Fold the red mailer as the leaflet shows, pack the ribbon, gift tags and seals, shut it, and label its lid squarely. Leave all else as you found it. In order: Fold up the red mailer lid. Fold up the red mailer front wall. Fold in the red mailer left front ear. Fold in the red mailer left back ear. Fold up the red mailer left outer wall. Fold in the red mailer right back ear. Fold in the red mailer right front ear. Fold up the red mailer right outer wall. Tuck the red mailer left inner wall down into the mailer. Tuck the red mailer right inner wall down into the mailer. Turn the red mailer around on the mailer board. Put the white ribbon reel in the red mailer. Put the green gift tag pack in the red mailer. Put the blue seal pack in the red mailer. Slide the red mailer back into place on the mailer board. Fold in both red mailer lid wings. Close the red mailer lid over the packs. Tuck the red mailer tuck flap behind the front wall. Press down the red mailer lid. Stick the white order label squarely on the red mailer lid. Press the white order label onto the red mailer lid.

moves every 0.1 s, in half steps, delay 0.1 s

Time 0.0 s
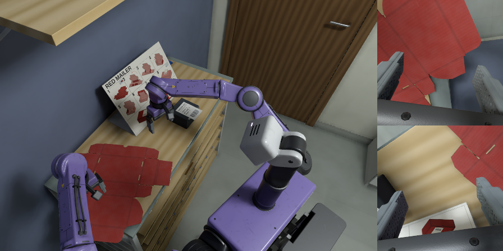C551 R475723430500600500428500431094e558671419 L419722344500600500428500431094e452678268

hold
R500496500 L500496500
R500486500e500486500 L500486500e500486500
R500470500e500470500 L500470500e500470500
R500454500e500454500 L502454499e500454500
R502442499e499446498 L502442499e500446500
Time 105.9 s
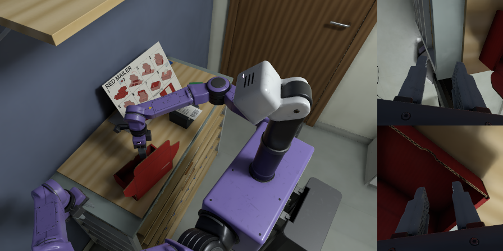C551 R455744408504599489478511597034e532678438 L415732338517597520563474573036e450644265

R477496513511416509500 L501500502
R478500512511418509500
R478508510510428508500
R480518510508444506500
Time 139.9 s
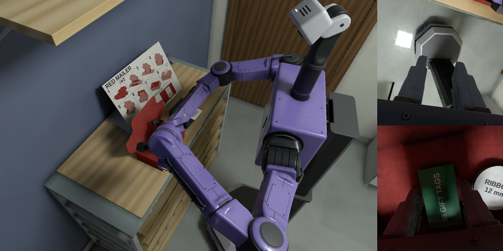C551 R474764427473595514545500589053e542693482 L493699365509597524535474590036e544655290

hold
hold
R507450502
R515402508501498502500
R525372539502498506500
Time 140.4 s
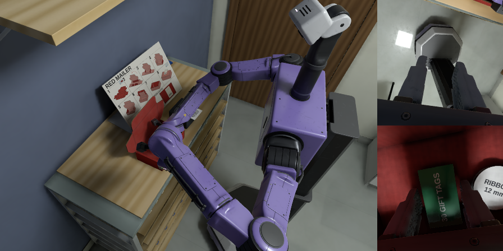C551 R474761427473595514545500589053e541689484 L492699365509597524535474590036e544655290

R533386576505498509500
R537418612506498513500
R537446635506496515500
R536466648509496516500
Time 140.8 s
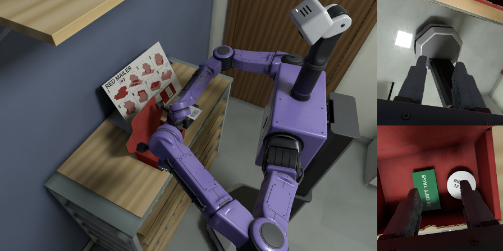C551 R479742440466593515543501590053e546679503 L493699365509597524535474590036e544655290

R537472652509496516500e582482625
R537472650509496516500e595486619
R537472650507496517500e607492612
R537472650509496516500e617492603
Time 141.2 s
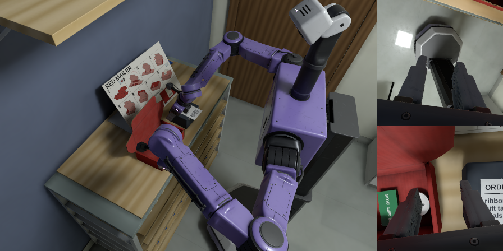C551 R486737465456588518541502591053e562676524 L493699365509597524535474590036e544655290

R537472652509496516526
R537472650509496516500
R536472648507496517500
R536472648507496517500
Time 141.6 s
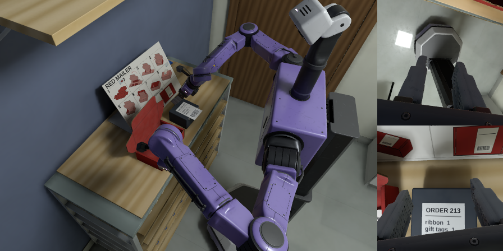C551 R491733488448583520538501592079e578675536 L493699365509597524535474590036e544655290

R536472648507496519500
R534472648507496519500
R534474648507498519500
R534472646509496516500
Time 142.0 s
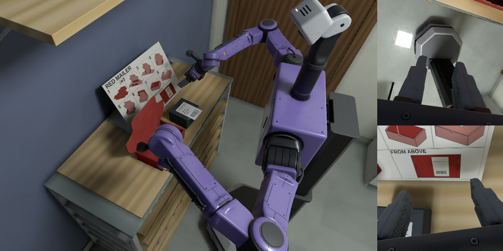C551 R498728513439576522536502593079e603675543 L493699365509597524535474590036e544655290

R536472648509496516500
R536472648507496517500
R536472648507496519500
R536472648507496519500
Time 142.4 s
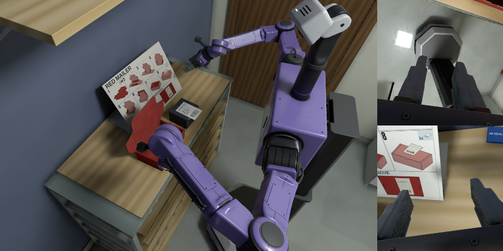C551 R505723541430567524533501594079e627676542 L493699365509597524535474590036e544655290

R533472644507496519500
R533474634507498517500
R527478613506498515500
R518484574
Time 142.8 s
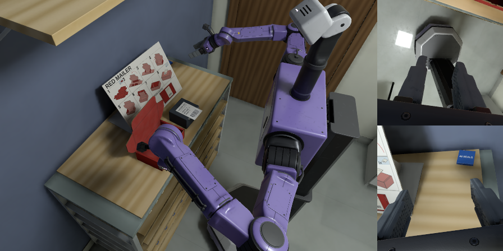C551 R510718563423560524531501595079e635676539 L493699365509597524535474590036e544655290

hold
hold
hold
R500500500
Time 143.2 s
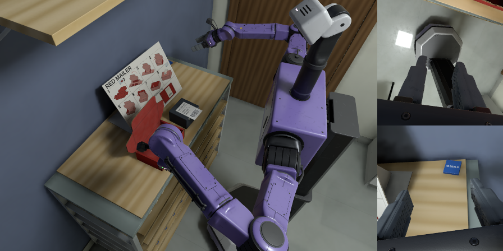C551 R512716572421556525530500595079e637677539 L493699365509597524535474590036e544655290

hold
hold
B501500500
B510500500
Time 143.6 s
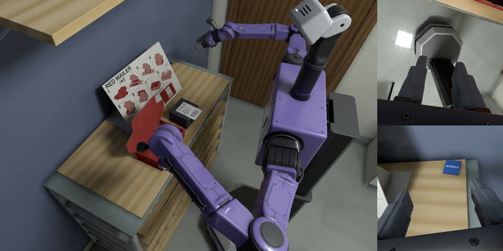C551 R512716573421556525530500595079e637677539 L493699365509597524535474590036e544655290

B525500500
B541500500
B547500499
B544500499
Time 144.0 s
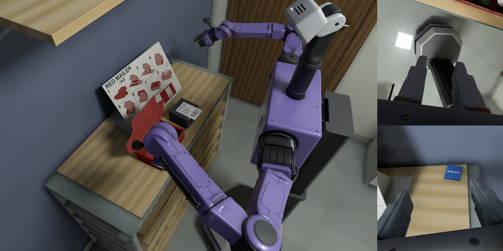C551 R506715574421555525530500595079e629677541 L486698367508597524535474590036e536655292

B531500499
hold
hold
hold
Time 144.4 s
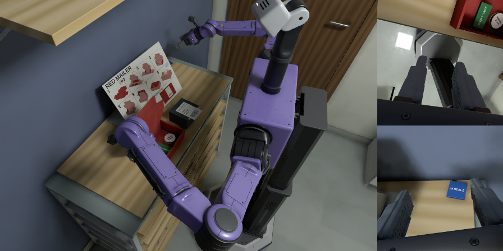C551 R489718580422557525530500595079e616677545 L469700373510597524535474590036e522655297

hold
hold
hold
hold
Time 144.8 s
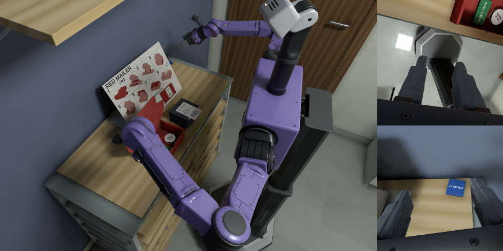C551 R492717579421556525530500595079e617677545 L472699372509597524535474590036e523655296

hold
R487536512495512489500
R464580527488524478500
R444618538483534467500
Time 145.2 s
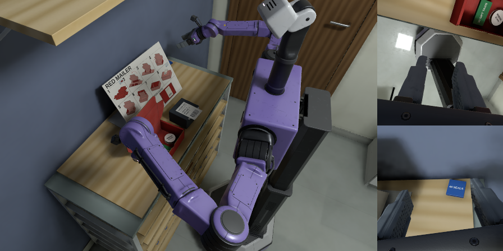C551 R491719580423559527533500594079e611676547 L473699371509597524535474590036e523655296

R441626541482538465500
R445624540482538465500
R448618537485538467500
R453606534488530472500
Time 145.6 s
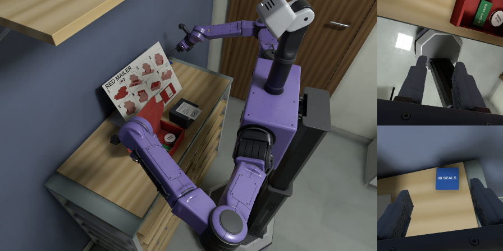C551 R481741587443575533552502585079e588677550 L472699372509597524535474590036e523655296

R458590528493520481500
R472558518495512491500
R486528508
hold
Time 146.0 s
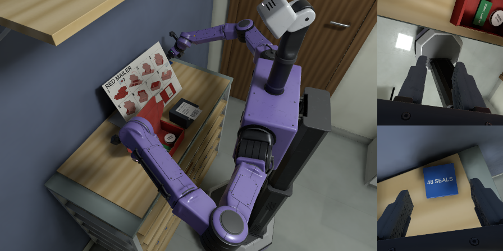C551 R474755591456583535562500578079e573679547 L472699372509597524535474590036e523655296

hold
hold
R488524509
R476544519499498498500
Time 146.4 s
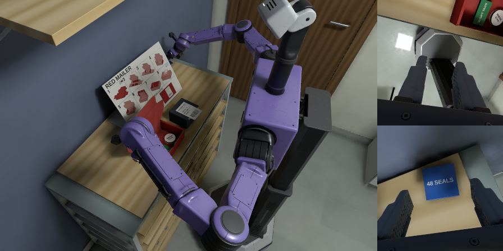C551 R474755591456582535563500578079e572680547 L472699372509597524535474590036e523655296

R471556522
R474546519500498500472
R485528512500500500500
hold
